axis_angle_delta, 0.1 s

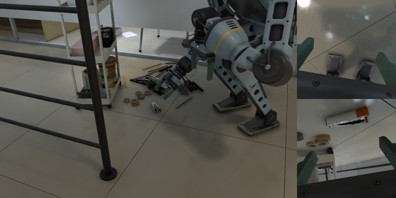R 361 -277 88, 76 2 -65, -3 100 0, 110. L 336 99 362, 0 0 -100, 0 -100 0, 110. Camera 866 964 812, -29 -82 -49, -93 35 -4

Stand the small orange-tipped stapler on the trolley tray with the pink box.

right position: 0.2 0.2 -0.7
